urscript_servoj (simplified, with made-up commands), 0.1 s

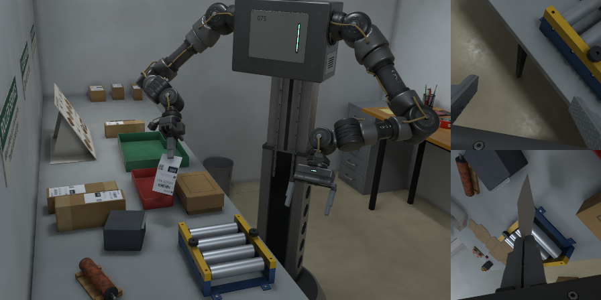R joints 20 44 -39 118 -44 -44 2, 501 -201 1017, 58 38 -72, -76 -6 -64, 0. L joints 23 45 -53 114 -35 -67 -85, 485 274 952, 58 3 -82, 0 -100 -4, 110. Torso joints 946. Base. Camera 1661 596 1570, -83 -43 -35, -47 88 4
right: servoj([0.3532, 0.7610, -0.6827, 2.0568, -0.7628, -0.7673, 0.0402])
right: rq_move(255)
left: servoj([0.3931, 0.7868, -0.9235, 1.9890, -0.6154, -1.1659, -1.4775])
left: rq_move(0)
set_torso([0.946])
set_base([0.000, 0.000, 0.0000])

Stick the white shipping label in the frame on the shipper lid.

right: servoj([0.3234, 0.8421, -0.6803, 2.0879, -0.7841, -0.6024, -0.0428])
set_base([0.000, 0.000, 0.0005])
